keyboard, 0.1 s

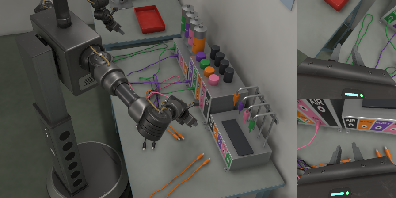R 213 1301 1153, 48 81 33, 56 0 -83, 34. L -186 1261 1886, 45 82 36, 62 0 -78, 34. Base. Camera 1420, 0 70 71, 100 1 0

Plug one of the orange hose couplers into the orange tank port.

R> d1 f3 s27 q2
